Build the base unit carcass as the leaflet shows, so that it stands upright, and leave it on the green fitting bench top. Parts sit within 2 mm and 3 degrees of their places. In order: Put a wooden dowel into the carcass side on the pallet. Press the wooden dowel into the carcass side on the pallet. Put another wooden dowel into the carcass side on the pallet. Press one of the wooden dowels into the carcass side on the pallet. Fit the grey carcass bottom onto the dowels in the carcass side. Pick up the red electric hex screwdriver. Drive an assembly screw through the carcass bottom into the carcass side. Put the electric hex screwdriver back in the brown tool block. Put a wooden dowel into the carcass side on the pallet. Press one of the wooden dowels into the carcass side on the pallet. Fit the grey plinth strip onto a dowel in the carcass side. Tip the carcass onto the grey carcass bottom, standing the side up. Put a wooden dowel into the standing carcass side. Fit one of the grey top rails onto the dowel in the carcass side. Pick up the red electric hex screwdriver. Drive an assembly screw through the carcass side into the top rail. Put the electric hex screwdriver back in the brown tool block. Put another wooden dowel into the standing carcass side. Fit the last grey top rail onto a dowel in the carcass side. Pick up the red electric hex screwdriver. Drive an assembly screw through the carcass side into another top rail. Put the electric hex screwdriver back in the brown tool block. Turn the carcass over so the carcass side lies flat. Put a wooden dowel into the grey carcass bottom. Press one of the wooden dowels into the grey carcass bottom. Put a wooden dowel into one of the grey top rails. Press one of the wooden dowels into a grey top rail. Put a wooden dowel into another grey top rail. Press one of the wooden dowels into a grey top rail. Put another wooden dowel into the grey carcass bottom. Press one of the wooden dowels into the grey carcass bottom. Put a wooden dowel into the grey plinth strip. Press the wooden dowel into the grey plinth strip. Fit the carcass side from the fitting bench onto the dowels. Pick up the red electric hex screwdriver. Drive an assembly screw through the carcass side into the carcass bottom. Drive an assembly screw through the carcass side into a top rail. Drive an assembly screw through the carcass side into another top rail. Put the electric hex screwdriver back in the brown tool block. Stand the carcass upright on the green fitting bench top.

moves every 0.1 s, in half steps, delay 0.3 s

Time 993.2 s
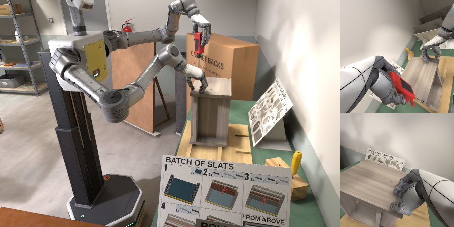C527 R529602532511593534597497476024t515531634i524570636m507571635r489572631e441591460 L539558584504600498433505574035t512488636i526437636m508435639r488447632e491559670

Lt499453489
L501506498501500498500t499453489
L501510498t499453489
L501512498t499453489m498518492
L503514499t499453489
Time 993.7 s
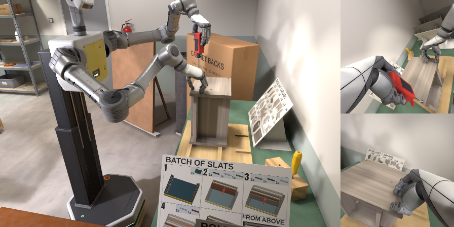C527 R529602532511593534597497476024t515531634i524570636m507571635r489572631e441591460 L539558584505600498433505574035t512488636i526438636m508436639r488447632e491559670

L503518497t499453489
L504520500t500453490i494527487m497515494r500504498
Rr497510504 L504522500t500453490
L504522500t500453490
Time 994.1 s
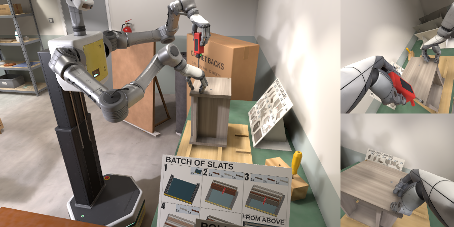C527 R528602532511593534597497476024t515531634i524570636m507571635r489572632e441591460 L539558584505600498432505574035t512488636i526438636m509436639r488447632e491559670

L503522499t502454491i493532483m499523487r500498501
L503522499t502454491
Rr498509504 L504522500t502454490
Lt502453491
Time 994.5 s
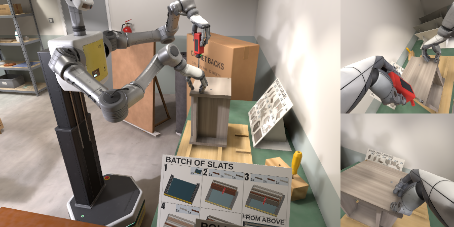C527 R528602532511593534597497476024t515531634i524570636m507571635r489572632e441591460 L538559584505600498432505573035t512488636i526438636m506436638r488449631e491560670

L504520500501502503500t502453491
L503520499t502453491
Lt502453491
L503518499t502453491
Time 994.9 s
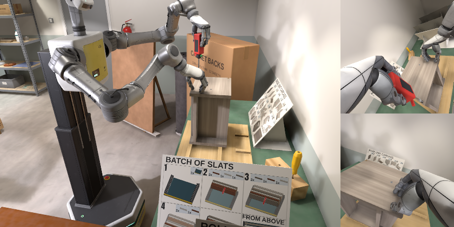C527 R529602532511593534597497476024t515531634i524570636m507571635r489572631e441591460 L539560584505600498432505573035t512489636i525438636m506437638r488448631e491560670

L503518499t502453491
L503518499t502453491
Lt502453491
Lt502453491
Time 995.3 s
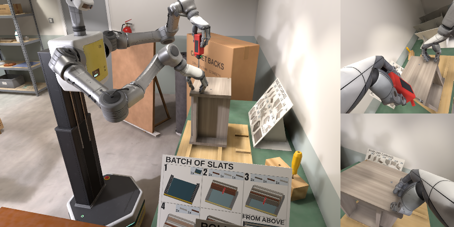C527 R529602531511593534597497476024t515531634i524570636m507571635r489572631e441591460 L539560584505600498432505573035t512489636i525438636m506437638r488448631e491560671

L501516498t502453491
L501516498t502453491
Lt502453491
Rr497509503 L503516499t502453490i494532482
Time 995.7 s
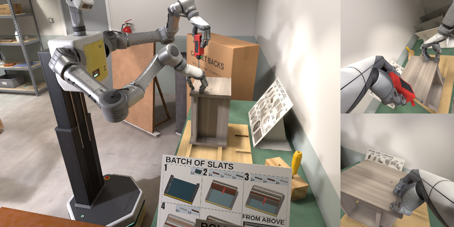C527 R529602531511593534597497476024t515531634i524570636m507571635r489571631e441591460 L539561584505600498431505573035t512489636i525438636m506437638r488448631e491561671

L503512499t502453490
L501510498t502453490
L501508498t502453491i494532483
Rr498509504 Lt502453491
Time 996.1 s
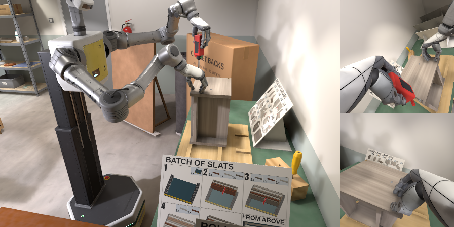C527 R529602532511593534597497476024t515531634i524570636m507571635r488572631e441591460 L539561584505600498431505572035t512489636i525438636m506437638r488448631e491561671

Lt502453491
L499506497t502453490
Lt502453490
Lt502453490
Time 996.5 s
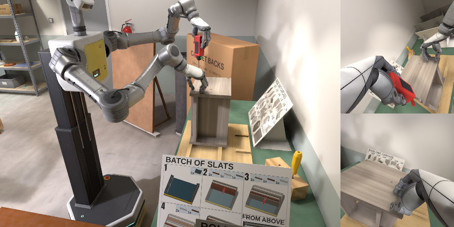C527 R529602532511593534597497476024t515531634i524570636m507571635r488571631e441591460 L539562584504600498431504572035t512489636i525438636m506437638r488448631e491561671

Rr498510505 Lt502453490
L501504498t502453490
Lt502453490
L501504498t502453490
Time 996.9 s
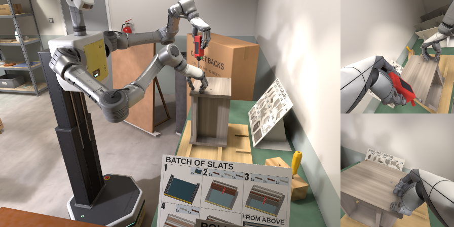C527 R529602532511593534597497476024t515531634i524570636m507571635r488571631e441591460 L539562584504600498431504572035t512489636i525438636m506437638r488448631e491561671

Lt502453490
L499504497t502453490
Lt502453490
L501504498t502453490
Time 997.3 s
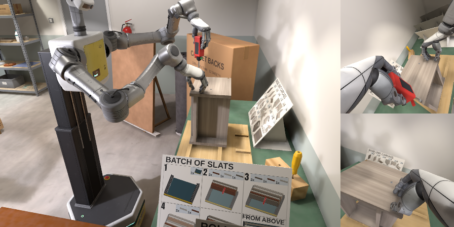C527 R529602532511593534597497476024t515531634i524570636m507571635r489571631e441591460 L539563584504600498431504572035t512489636i525438636m506437638r488448631e491562671

Lt502453490
Lt502453490
L501504498t502453490
Lt502453490
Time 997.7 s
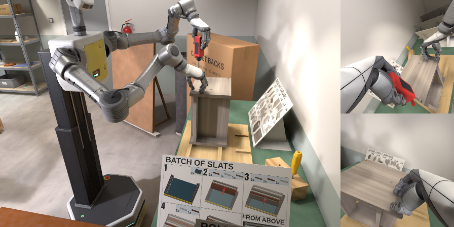C527 R529602532511593534597497476024t515531634i524570636m507571635r489571631e441591460 L539563584505600498431504572035t512489636i525438636m506437638r488448631e491562671

Lt502453490
Rr499510504 L501506498t502453490
Lt502453490
Lt502453490
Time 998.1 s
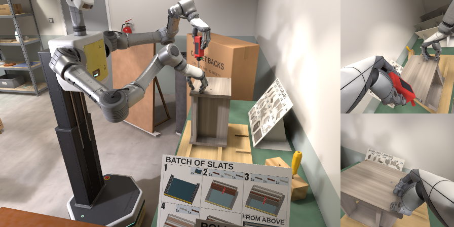C527 R529602532511593534597497476024t515531634i524570636m507571635r489571631e441591460 L539563584505600498431504572035t512489636i525438636m506437638r488448631e491562671

Lt502453490
Lt502453490
Rr498511504 Lt502453490
Rr497511504 Lt502453490
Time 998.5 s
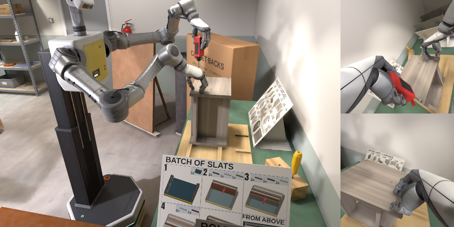C527 R529602531511593534597497476024t515531634i524570636m507571635r489571631e441591460 L539563584505600498431504572035t512489636i525438636m506437638r488448631e491562671

Lt502453490
Lt502453490
Lt502453490
Lt502453490
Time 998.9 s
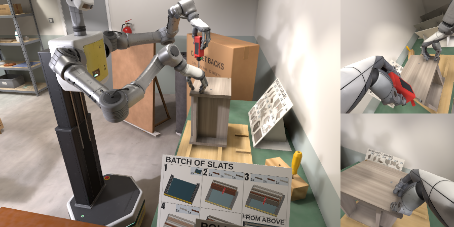C527 R529602531511593534597497476024t515531634i524570636m507571635r489571631e441591460 L539563584505600498431504572035t512489636i525438636m506437638r488448631e491562671

Lt502453490
Rr497510503 Lt502453490
Lt502453490
Lt502453490
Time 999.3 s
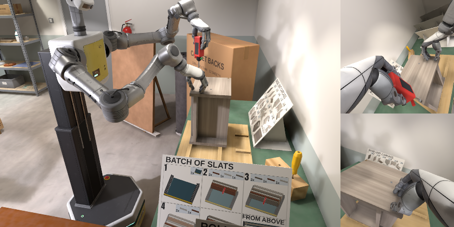C527 R529602531511593534597497476024t515531634i524570636m507571635r489571631e441591460 L539563584505600498431504572035t512489636i525438636m506437638r488448631e491562671

Lt502453490
Rr498510504 Lt502453490
Lt502453490
Lt502453490
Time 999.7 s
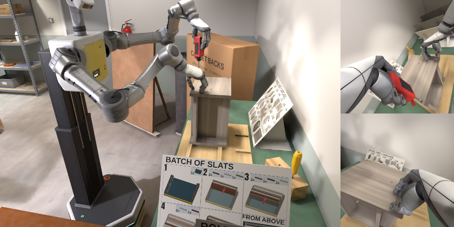C527 R529602532511593534597497476024t515531634i524570636m507571635r488572631e441591460 L539563584505600498431504572035t512489636i525438636m506437638r488448631e491562671

Rr498510505 Lt502453490
Lt502453490
Lt502453490
Lt502453490
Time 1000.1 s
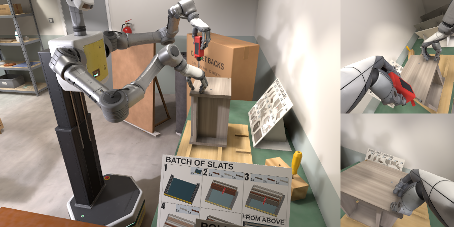C527 R529602532511593534597497476024t515531634i524570636m507571635r488572631e441591460 L539563584505600498431504572035t512489636i525438636m506437638r488448631e491562671

Lt502453490
Lt502453490
Lt502453490
Lt502453490
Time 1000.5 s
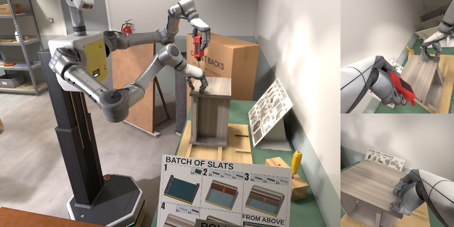C527 R529602532511593534597497476024t515531634i524570636m507571635r489571631e441591460 L539563584505600498431504572035t512489636i525438636m506437638r488448631e491562671

L501508498t502453490
L501510498t502453490
L501514498t502453490
L501516498t502453490
Rr498510504 L501518498t502453490
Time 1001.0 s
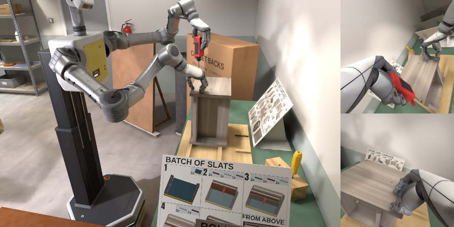C527 R529602532511593534597497476024t515531634i524570636m507571635r489572631e441591460 L539563584505600498431505572035t512489636i525438636m506437638r488448631e491562671

L503520499t502453490
Lt502453490
Lt502453490
L503520499t502453490
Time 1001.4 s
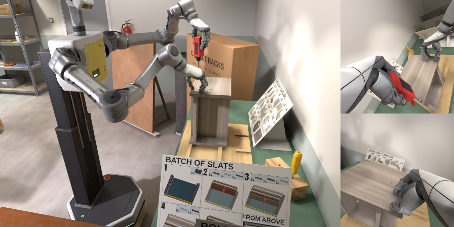C527 R528602532511593534597497476024t515531634i524570636m507571635r489572632e441591460 L539563584505600498431505572035t512489636i525438636m506437638r488448631e491562671

Rr498509503 L503520499t502453490
L503522499t502453490
Lt502453490
Lt502453490
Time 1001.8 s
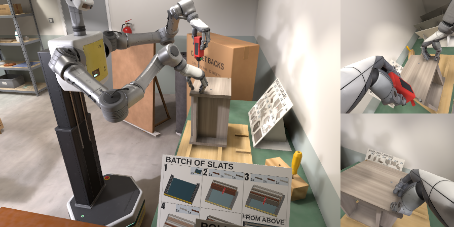C527 R528602532511593534597497476024t515531634i524570636m507571635r489572632e441591460 L539563584505600498431505572035t512489636i525438636m506437638r488449631e491563671

L503522497t502453490
Lt502453490
Lt502453490
Rr498508504 L501522498t502453490
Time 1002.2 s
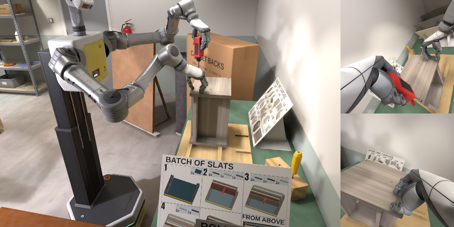C527 R528602532511593534597497476024t515531634i524570636m507571635r489572631e441591460 L539564584505600498431505572035t512489636i525438636m506437638r488449631e491563671

Lt502453490
Lt502453490
L503520499t502453490
L503520499t502453490
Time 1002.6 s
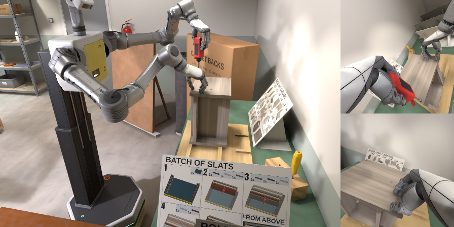C527 R528602532511593534597497476024t515531634i524570636m507571635r489572631e441591460 L539564584505600498430505572035t512489636i525438636m506437638r488449631e491563671

L501520498t502453490
Lt502453490
L501520496t502453490
Lt502453490
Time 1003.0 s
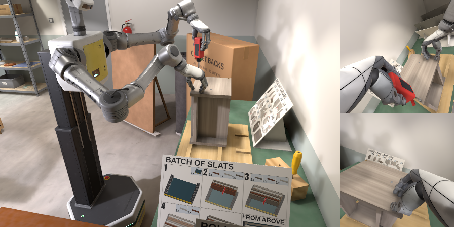C527 R529602532511593534597497476024t515531634i524570636m507571635r489572631e441591460 L539565584505600498430505571035t512489636i525438636m506437638r488449631e491563672

Rr498508504 L501520498t502453490
Lt502453490
Lt502453490
L501520496t502453490
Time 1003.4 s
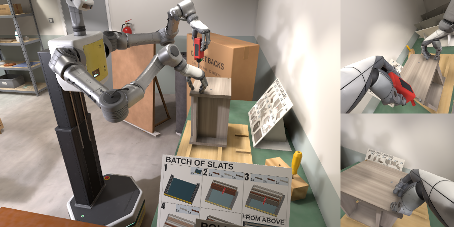C527 R529602532511593534597497476024t515531634i524570636m507571635r489572631e441591460 L539565584505600498430505571035t512489636i525438636m506437638r488449631e491564672

Lt502453490
L501518498t502453490
L501518498t502453490
L501518498t502453490
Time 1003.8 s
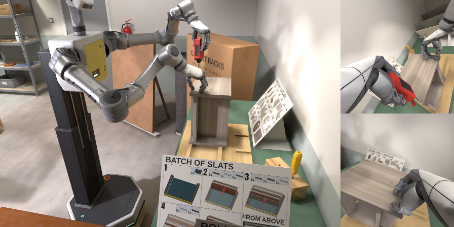C527 R529602532511593534597497476024t515531634i524570636m507571635r489572631e441591460 L539566584505600498430505571035t512489636i525438636m506437638r488449631e491564672

L501518498t502453490
L501518498t502453490i494533482
L501518496t502453490
L501520496t502453490
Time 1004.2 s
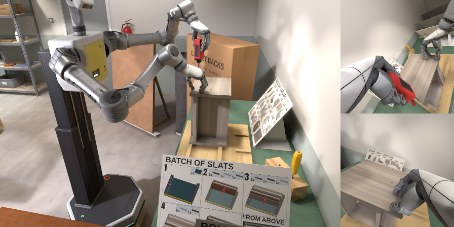C527 R529602532511593534597497476024t515531634i524570636m507571635r489571631e441591460 L539566584505600498430505571036t512489636i525437636m506437637r488449631e491564672

Lt502453490
L501518498t502453490
L501516496t502453490
Lt502453490
Lt502453490
Rr497508504 Lt502453490
L501518498t502453490
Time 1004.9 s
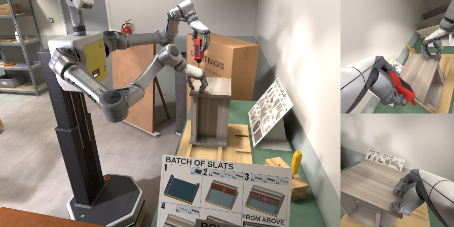C527 R529602532511593534597497476024t515531634i524570636m507571635r489571631e441591460 L539566584505600498429505570036t512489636i525437636m506437637r488449631e491564672

Lt502453490
Lt502453490
Lt502453490
Rr498508504 Lt502453490
L501520496t502453490
Lt502453490
Lt502453490
Lt502453490
L501522498t502453490
Lt502453490
Lt502453490
L501522496t502453490
Lt502453490
L501524496t502453490
Lt502453490
Rr498508503 Lt502453490
Lt502453490
Lt502453490
Lt502453490
Lt502453490
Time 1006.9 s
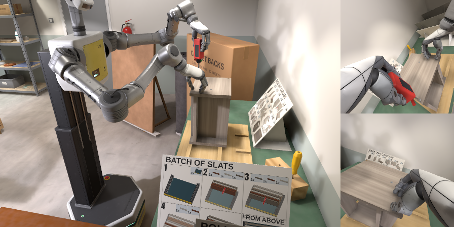C527 R528602532511593534597497476024t515531634i524570636m507571635r489572631e441591460 L539566584505600498429505570036t512489636i525437636m506438637r488449631e491564672

L501520498499506502500t502453490
L503510499499492502500t502453490
Rr498507504 L504500500499480502500t502453490
L504496501500472500500t502453491i494532483r500499500
L501494503500468500500t502453491
L499492502502468501500t502453491
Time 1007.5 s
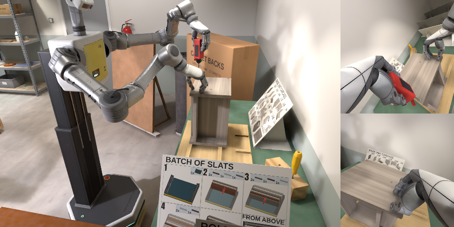C527 R529602532511593534597497476024t515531634i524570636m507571635r489571631e441591460 L539566584505600498424505564035t512489636i525438636m506437637r488448631e491564671

Rr498510504 L500488500503472499500t502453490
Rr498510504 L500486500t502453490m498523487
Rr498511504 L499482502503492499500t503453491i493530484m498524487
L499478502t503453491
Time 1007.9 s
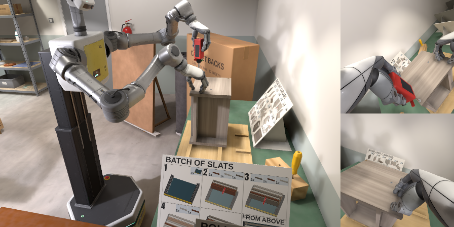C527 R529602532511593534597497476024t515531634i524570636m507571635r489570631e441591460 L540566585504600499411504545036t512489636i526439636m507436638r488447631e492562669

L498474499t502453490i493531483m497523487
Rr498512505 L498468499t502453490
L497466501t502453490
R497528503505500504500 L497482501t502452490m501522488
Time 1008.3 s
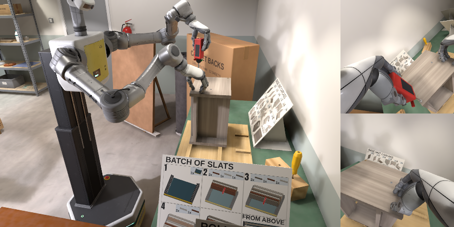C527 R529602531511593534597497476024t515531634i524570636m507571635r488570630e441591460 L540565585505600499410505542036t512489636i526439636m507436638r488447631e492562669

Rr498512504 Lt502452490
Lt502452490
Rr498511504 Lt502452490
Lt502452490
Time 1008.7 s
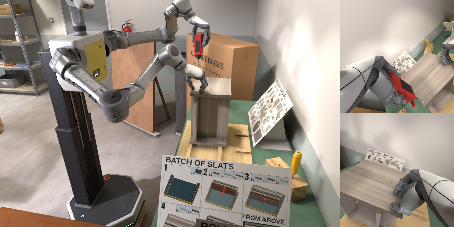C527 R528602532512593534597497476024t515531634i524570636m507571635r489572631e441591460 L539560585506600500409505540036t512490636i525439636m505437638r488448631e492559668

Lt502452490
Lt502452490
Rr497512505 L499500497t502452491
Lt502452491
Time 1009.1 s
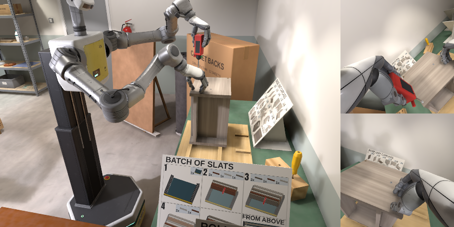C527 R529602532512593534597497476024t515531634i524570636m507571635r489571631e441591460 L540561585505600500409505540036t512490636i525439636m506437638r488447631e492559667

Rr497513505 Lt502452491
Lt502452490
Lt502452490
L499488497499508502500t502452490
L499476497499520502500t502452490
Rr497514504 L504472501500526500500t502452490
L508480507500528500500t502452490
L520510525500522500500t502452490
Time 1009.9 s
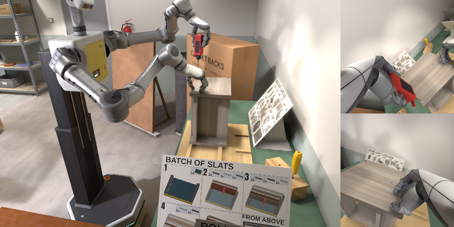C527 R529602532512593534597497476024t515531634i524570636m507571635r489570631e441591460 L539559585505600500410504544036t512490636i525439636m506437638r488447631e492558668

L536546546500512500500t502452490
L545568560500508500500t502452490
L548574566501506498500t502452490
R498528499 L548576566501506498500t502452490
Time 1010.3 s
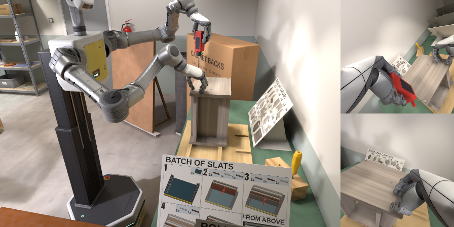C527 R529602532512593534597497476024t515531634i524570636m507571635r489571631e441591460 L542559589505600499420504560036t512490636i525439636m506437638r488447631e490561673

Rr498514505 L546576563500508500500t502452490
L548574564500506500500t502452490
L548574564501506498500t502452490e477530532
L546574565503506499500t502452490
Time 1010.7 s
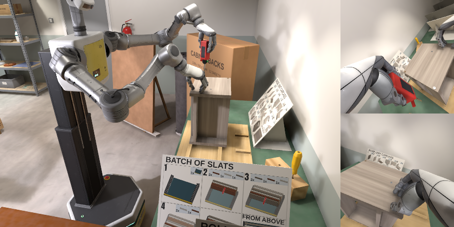C527 R529602532512593534597497476024t515531634i524570636m507571635r488571631e441591460 L553576604505600499423505564036t512490636i525439636m506437638r488447631e485571684

L546574563503506499500t502452490
L546574563501506498500t502452490
L548574564501506498500t502452490
L546574563501506498500t502452490
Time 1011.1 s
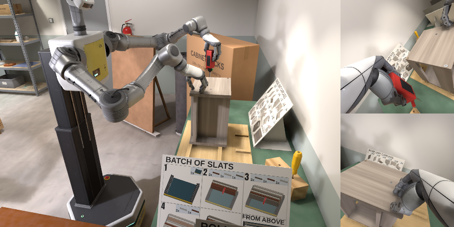C527 R529602532512593534597497476024t515531634i524570636m507571635r489571631e441591460 L563593619506600499427505568036t512490636i525439636m506437638r488447631e480577690

L547572561501506498500t502452490
Rr498514504 L540568552501506498500t502452490i494530483
L530562538t502452490
L515554521502502501500t502452490
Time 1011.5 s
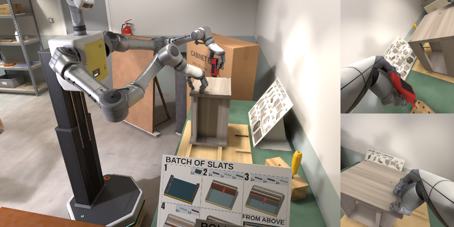C527 R529602532512593534597497476024t515531634i524570636m507571635r489571631e441591460 L574610634507600498430506572036t512490636i525439636m506437638r488447631e478583690

L505550504t502452491m500521489
L500540496t502452491
L500528496t502452490
L500514496t502452491m505519490r500499501
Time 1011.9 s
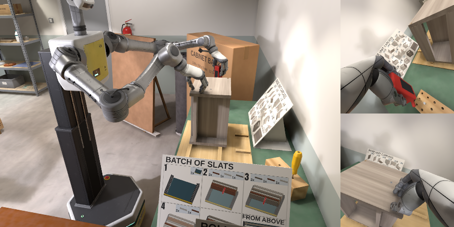C527 R529602532512593534597497476024t515531634i524570636m507571635r489571631e441591460 L579624642506600498433506574036t512490636i526439636m506437638r488447631e478588688

Lt502451491
Lt502452490m504520489
L499498497t501452491m499521489
Lt501452490
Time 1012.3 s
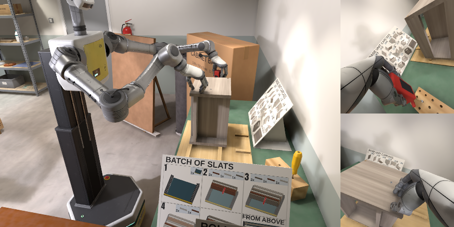C527 R529602532512593534597497476024t515531634i524570636m507571635r489571631e441591460 L579630642507600498433506574036t512490636i525439636m505437638r488447631e478590688

Lt501452490
L501496496t501452490
Lt501452490
L500496496t501452490
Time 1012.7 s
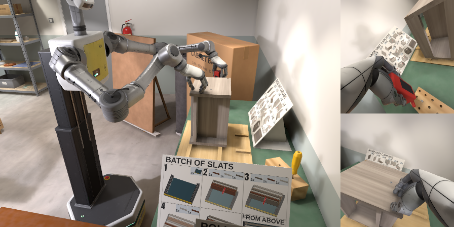C527 R529602532512593534597497476024t515531634i524570636m507571635r489571631e441591460 L579630642507600498432506574036t512490636i525439636m503437638r488447632e478590688

Lt501452490
Lt501452490
Lt501452490
Lt501452490
L501502496t501452490
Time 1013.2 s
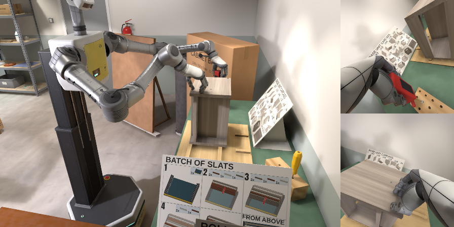C527 R529602532512593534597497476024t515531634i524570636m507571635r489571631e441591460 L579629642507600498432506574036t512490636i525439636m504437638r488447632e478590688

L501504496t501452490
L501504496t500452490
Rr497514505 L501504498t500452490
L499502497t500452490
L499500497t500452490
Lt500452490
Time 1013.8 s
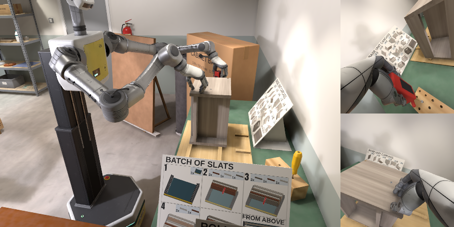C527 R529602532512593534597497476024t515531634i524570636m507571635r489572631e441591460 L580631642507600498432506574036t512490636i525439636m504437638r488447632e478590687

Lt500452490
Lt500452490
Lt500452490
Rr498514504 Lt500452490
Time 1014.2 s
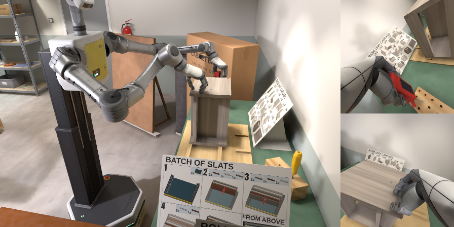C527 R529602532512593534597497476024t515531634i524570636m507571635r488571631e441591460 L580631642507600498432506574036t512490636i525439636m504437638r488447632e478591687

Lt500452490
L500498496t500452490
Lt500452490
L500500496t500452490
L501502498t499452490
L501504498t499452490
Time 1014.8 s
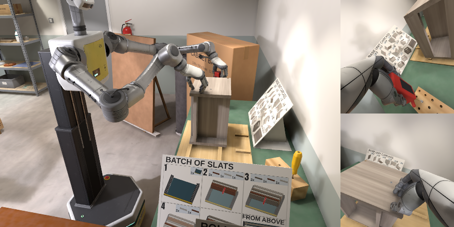C527 R529602532512593534597497476024t515531634i524570636m507571635r489571631e441591460 L580631642507600498433506574036t512490636i525439636m504437638r488447632e478591687

Lt499452490
L499506497t499452490
Rr498513504 L501508498t499452490
L501508498t499452490i494530484
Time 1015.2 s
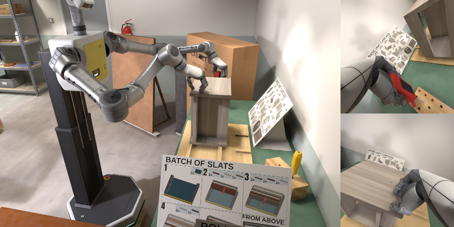C527 R529602532512593534597497476024t515531634i524570636m507571635r489572631e441591460 L580632641507600498432506574036t512490636i525439636m504437638r488447632e478591687

Rr498512504 Lt499452490
Lt499452490
Lt499452490
Lt499452490
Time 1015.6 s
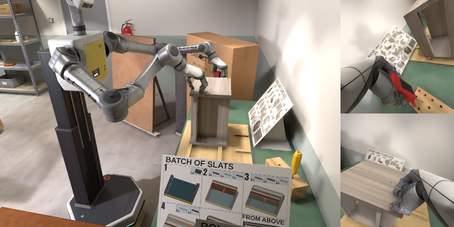C527 R529602532512593534597497476024t515531634i524570636m507571635r489572631e441591460 L580632641507600499432506574036t512490636i525439636m504437638r488447632e478591687

L501502498t499452490
L501498498t499452490
Lt498452490
L499496497t498452490
